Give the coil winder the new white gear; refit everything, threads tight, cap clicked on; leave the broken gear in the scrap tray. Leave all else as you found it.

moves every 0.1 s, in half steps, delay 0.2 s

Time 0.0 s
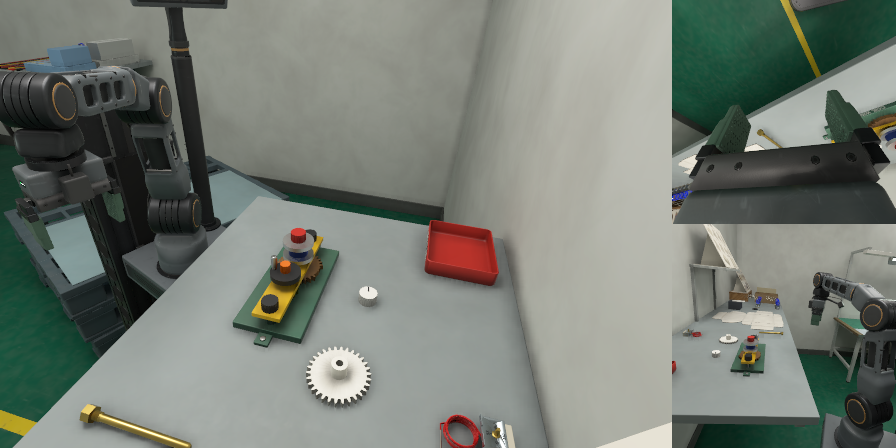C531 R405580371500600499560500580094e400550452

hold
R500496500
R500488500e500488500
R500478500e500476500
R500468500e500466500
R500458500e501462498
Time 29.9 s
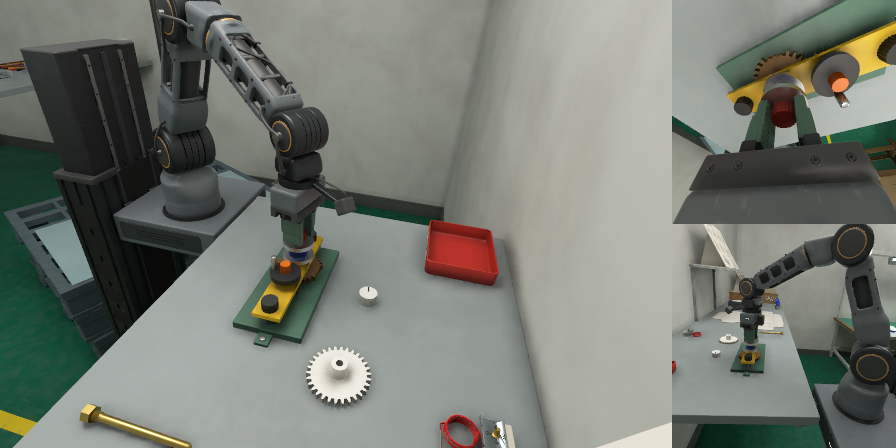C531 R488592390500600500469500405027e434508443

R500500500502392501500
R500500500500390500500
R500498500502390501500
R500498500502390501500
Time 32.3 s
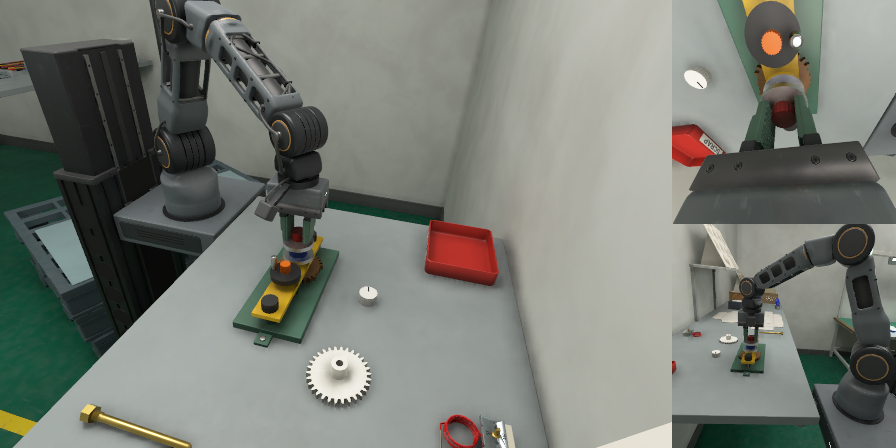C531 R488592389500600500400500503027e433508444

R500496500502414501500
R500496500500460500500
R500496500500490500500
hold
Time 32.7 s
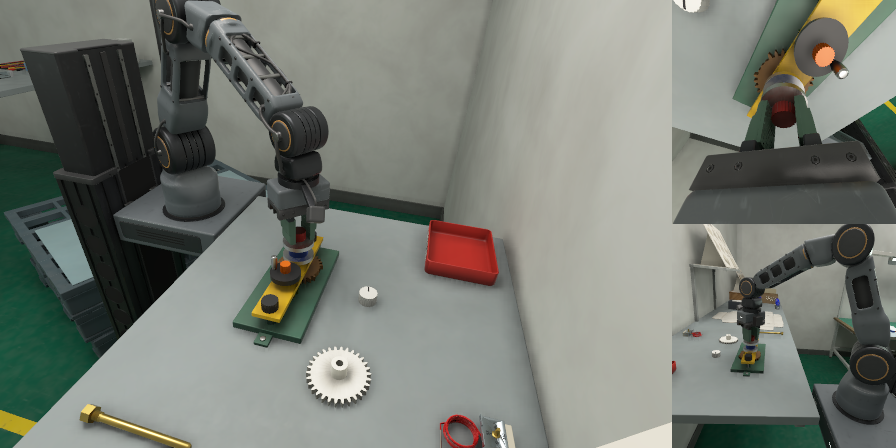C531 R488592390500600500415500447027e433508444

hold
R500496500500500500510
R500496500500500500506
hold
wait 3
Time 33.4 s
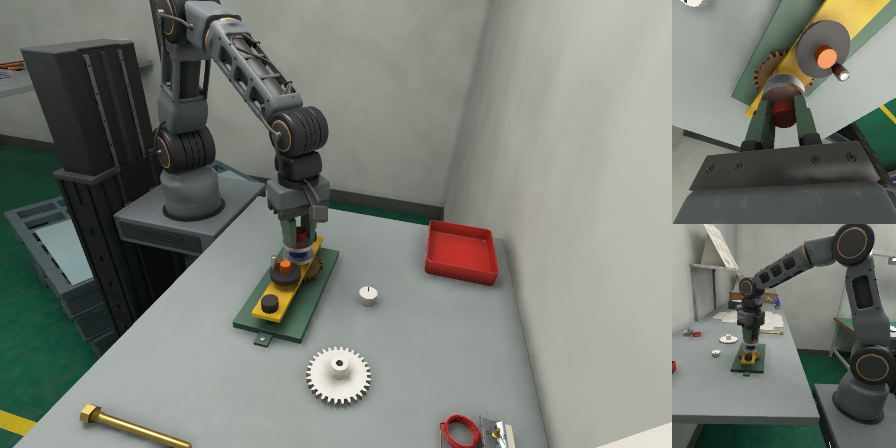C531 R488591389500600500416500446033e433507444

R500502500500526500500
R500502500500568500500
R500500500499598502500
R500500500499606502500
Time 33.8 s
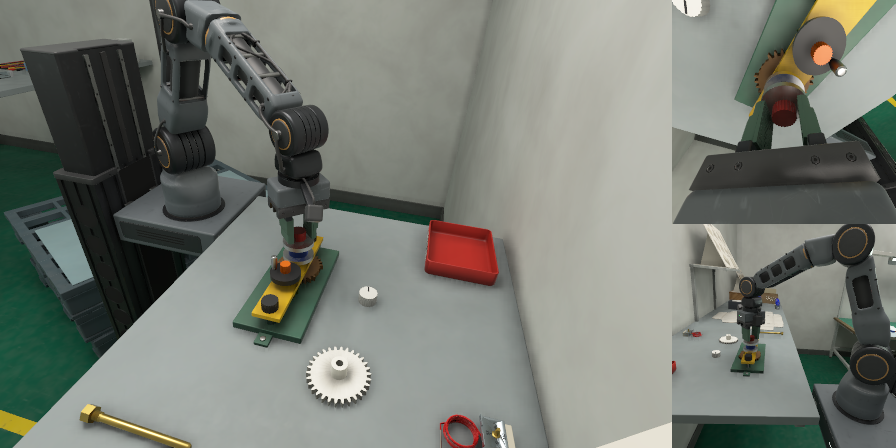C531 R488591389500600500405500468033e433508444

R500500500500608500500
R500502500500608500500
R500500500500608500500
R500500500498608499500
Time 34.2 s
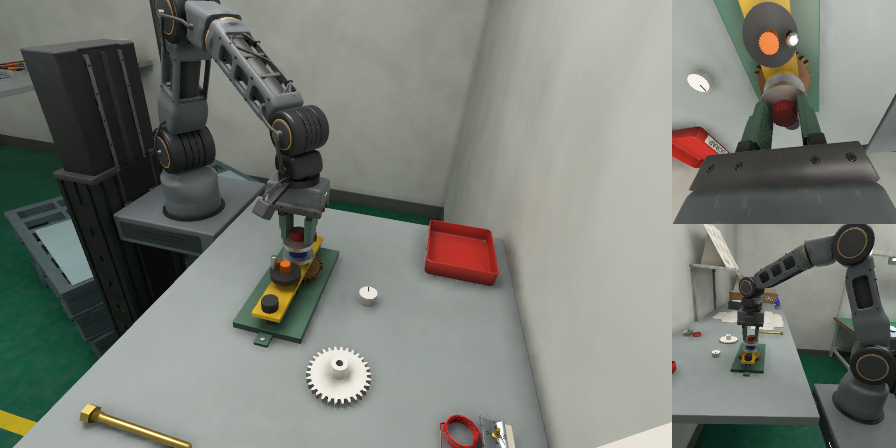C531 R488591389500600500412500547033e434508443

R500500500498608499500
R500500500500608500500
R500500500500610500500
R500500500500608500500
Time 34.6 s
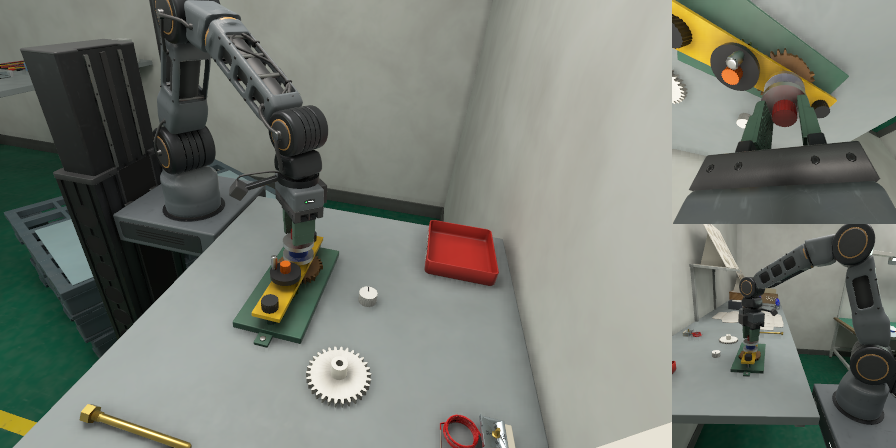C531 R488591389500600500475500597033e433508444

R500500500500608500500
R500500500500608500500
R500500500500606500500
R500500500500608500500
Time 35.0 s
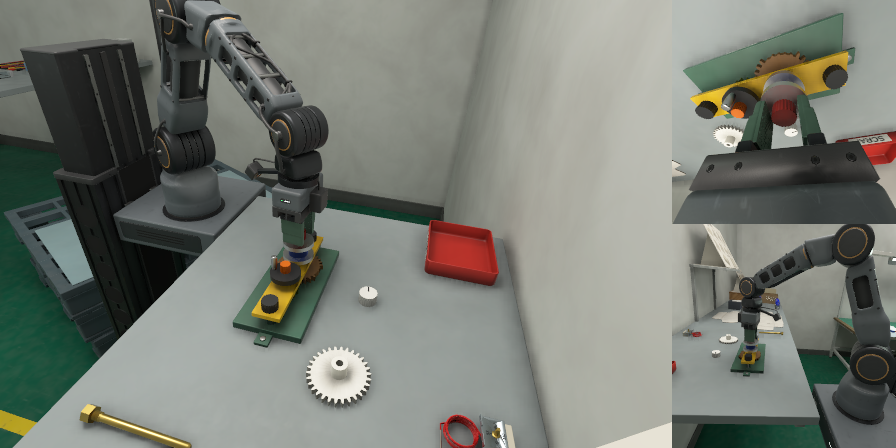C531 R488591389500600500545500589033e433508444

R500500500499608502500
R500500500499608502500
R500500500500608500500
R500500500498608499500
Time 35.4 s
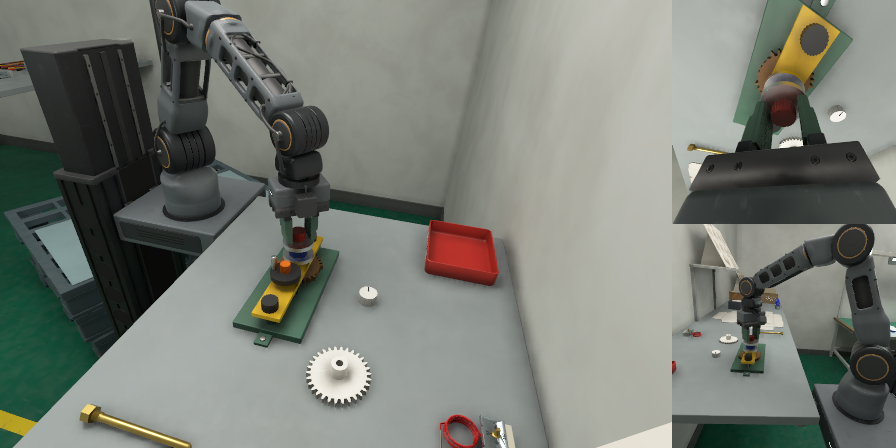C531 R488591389500600500598500518033e434508443

R500500500498608499500
R500500500500608500500
R500502500500608500500
R500502500500608500500
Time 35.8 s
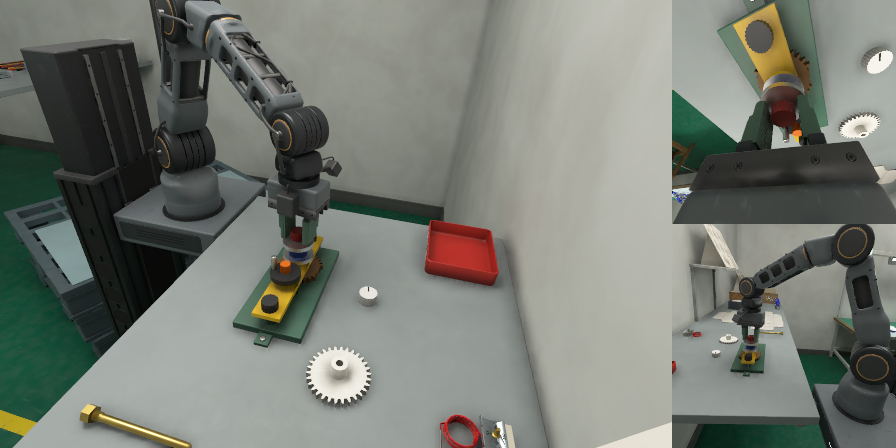C531 R488591389500600500580500440033e434508443

R499500502500608500500
R500500500498608499500
R500500500497608501500
R500500500499608502500
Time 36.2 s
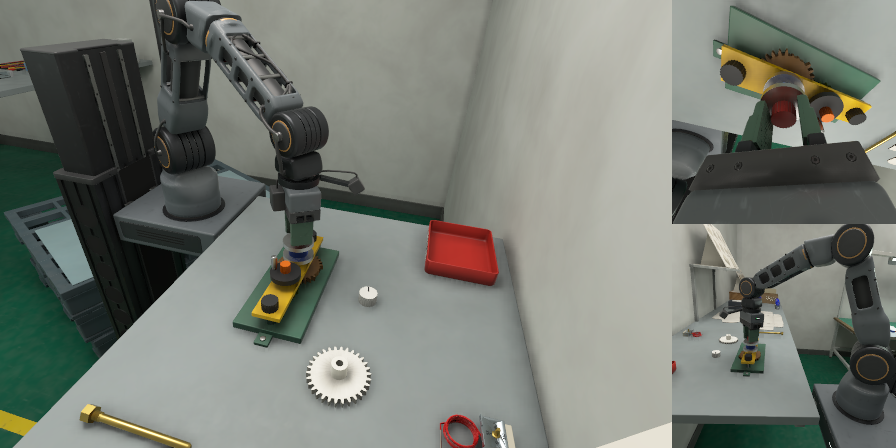C531 R488592389500600500510500401033e434508443

R500500500500584500500
R500500500500540500500
hold
hold
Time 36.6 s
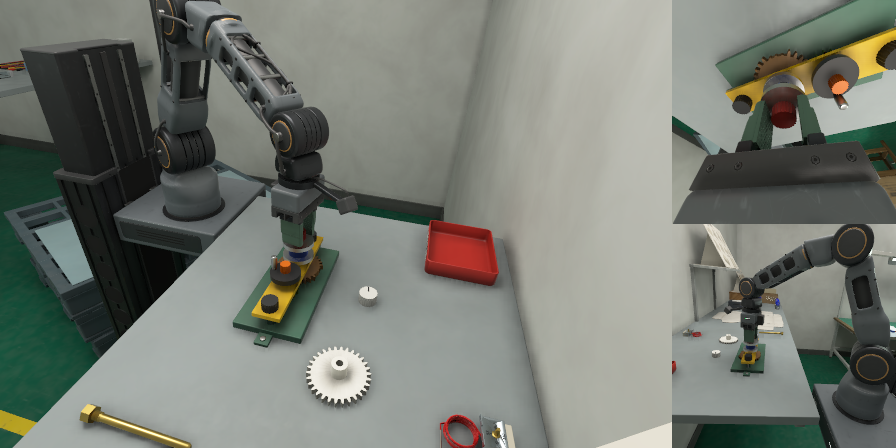C531 R488592390500600500453500412033e434508443

R500500500500500500467
hold
hold
hold
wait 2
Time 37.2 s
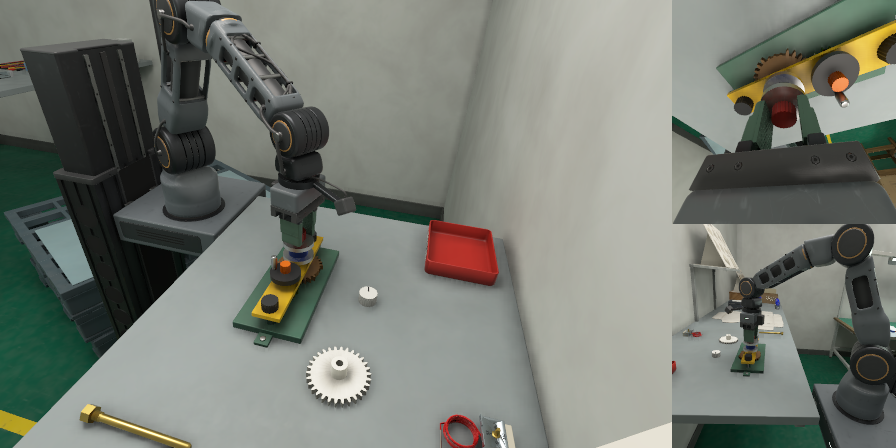C531 R488592390500600500453500412033e434508443

hold
hold
R500500500500474500500
R500500500500432500500
R500498500500404500500
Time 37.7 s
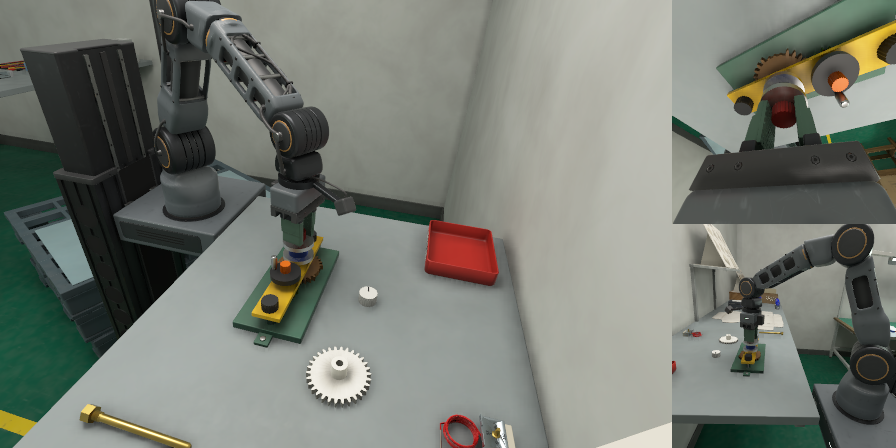C531 R488592390500600500455500411027e434508443

R500498500501394498500
R500498500503394499500
R500498500502394501500
R500498500502394501500
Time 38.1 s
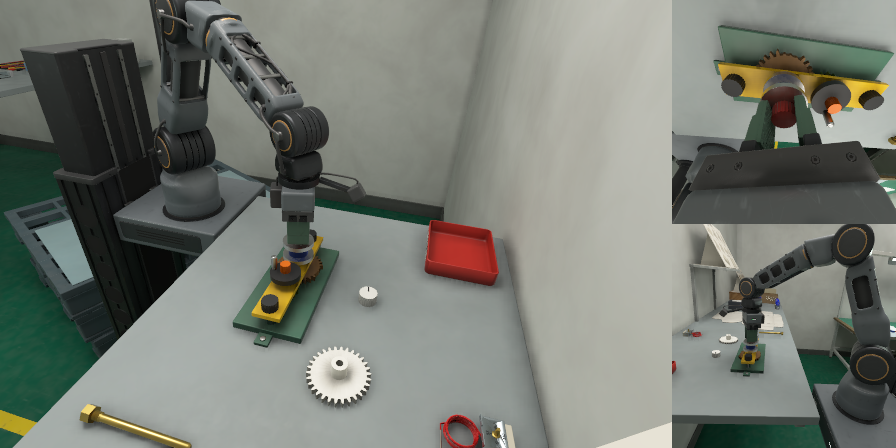C531 R488592390500600500525500403027e434508444

R500498500502392501500
R500498500502392501500
R500498500502394501500
R501498498502394501500
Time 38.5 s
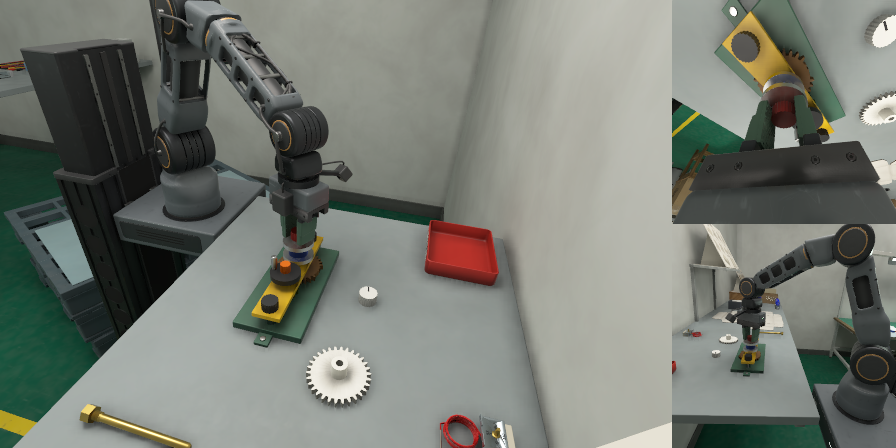C531 R488592390500600499588499452027e433507444

R501498498502394501500
R501498498502394501500
R501498498501394503500
R501498498499394502500
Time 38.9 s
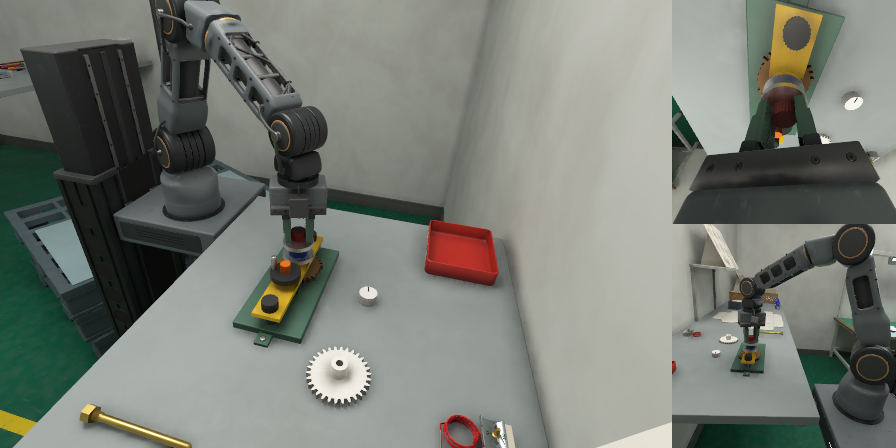C531 R488592390501600500595499530027e433508444

R501496498500392500500
R501496498500394500500
R501496498500394500500
R501496498500392500500
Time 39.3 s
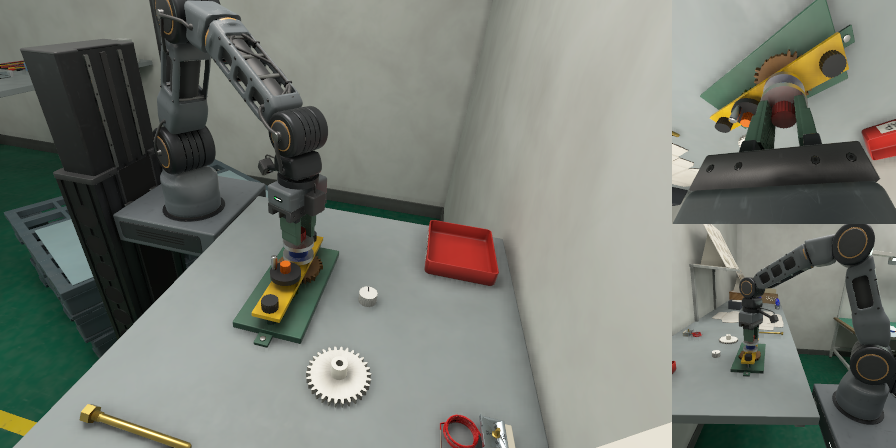C531 R488592390500600500544500590027e433508444

R501496498500394500500
R501496498500394500500
R500496500500394500500
R500496500500392500500
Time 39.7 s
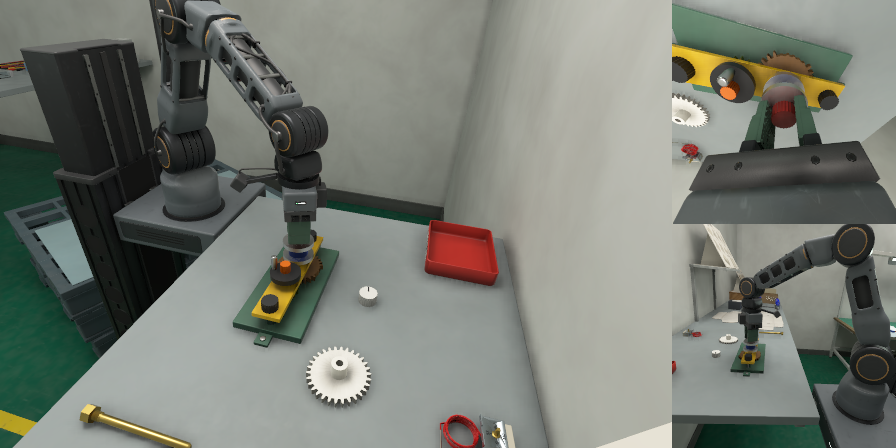C531 R488592390500600500465500594027e433508444

R500496500502392501500
R500496500502394501500
R500496500502394501500
R500496500502418501500
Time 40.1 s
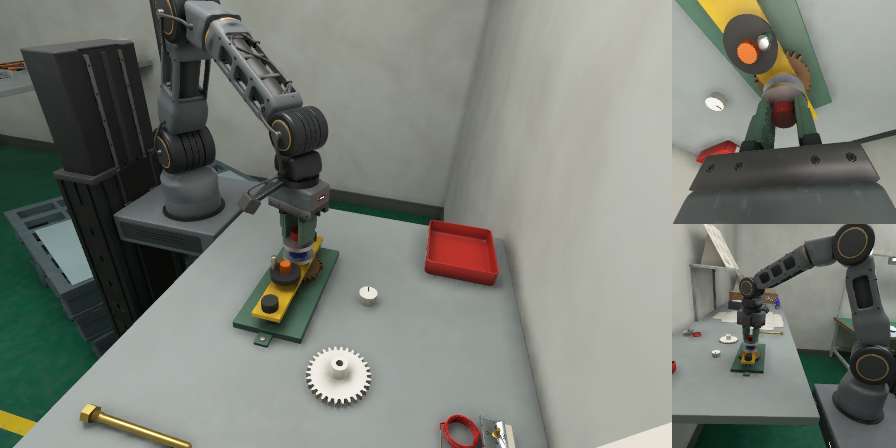C531 R488592389500600500408500539027e433508444

R500500500500460500500
hold
hold
R496486514
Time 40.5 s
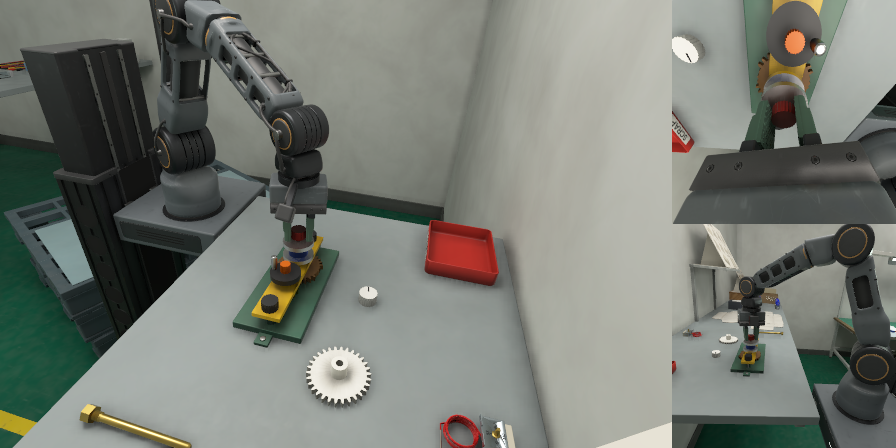C531 R488591389500600500400500492027e433507444

R491474534500502500500
R483492564
R477522586502502501500
R476542592502504501500
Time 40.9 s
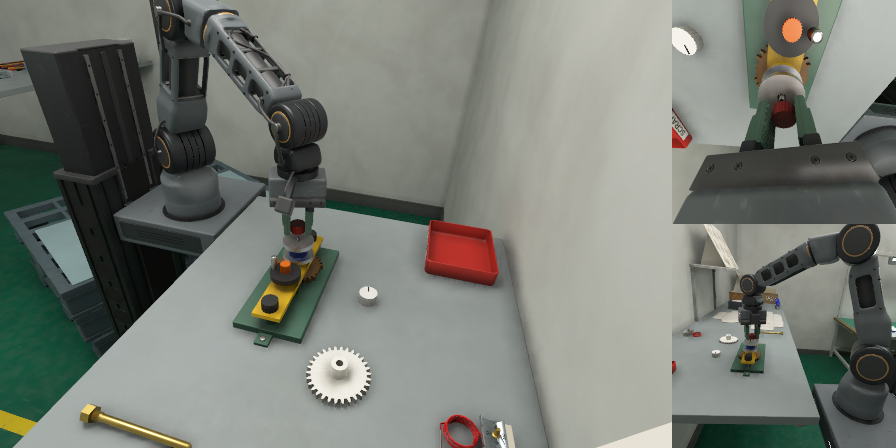C531 R487588395500600499400500493027e429505449

R477552591
R477558586500502500500
R478562580
R482564566501502498500
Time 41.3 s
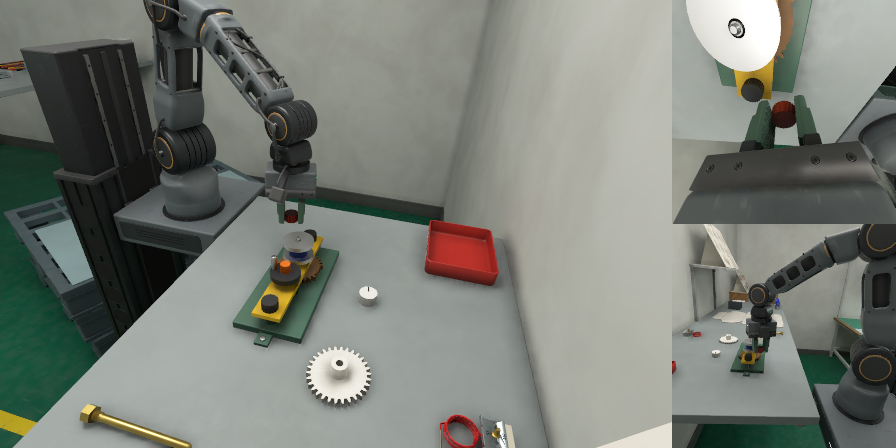C531 R482598415500600500400500495027e424503457

R488562548
R494550526
R498536508
R500518500
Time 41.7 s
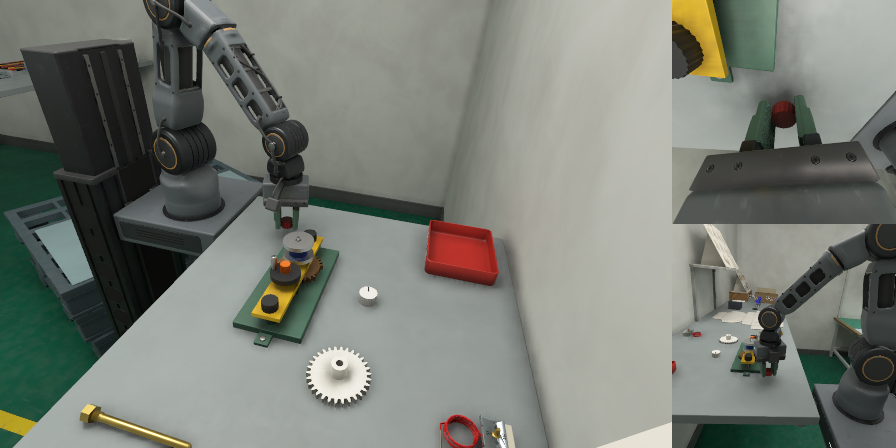C531 R478612428500600500400500496027e426503457

R500504500
hold
hold
R500502500
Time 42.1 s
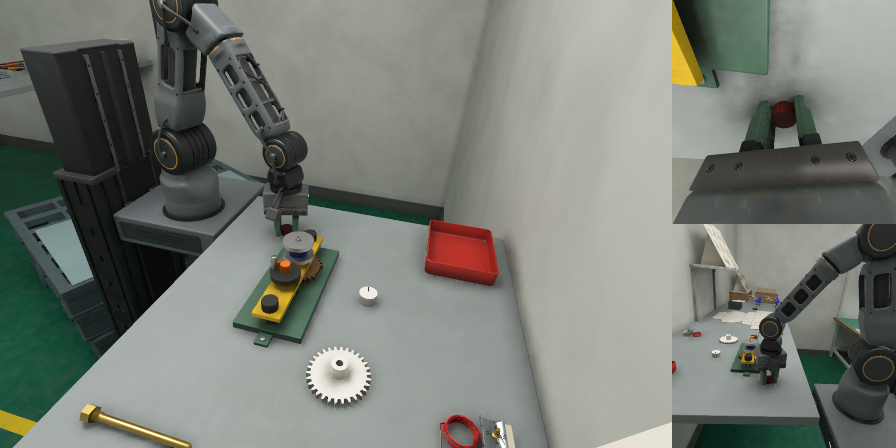C531 R478615428500600500400500496027e428504456

R500504500
hold
hold
R500502500
R500500500500500500511
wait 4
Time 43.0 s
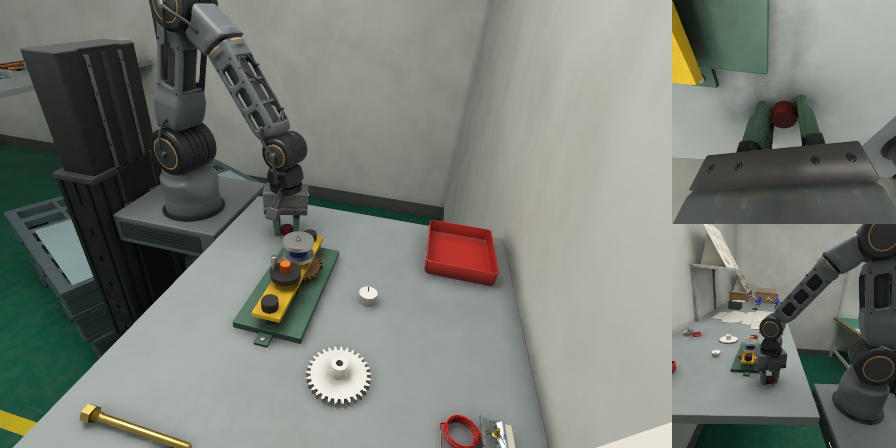C531 R478615428501600500400500496038e428504456

hold
R499474497
R502446489500502500533
R509430466500508500500
R518426438502514501500
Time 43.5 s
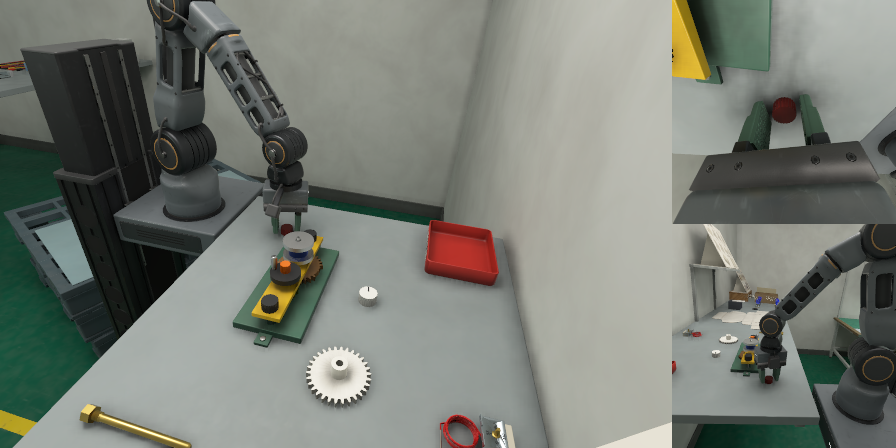C531 R478611428501600500400501496038e426503457

R522432420501518503500
R522440411499520502500
R525450406500522500500
R526464404500522500500
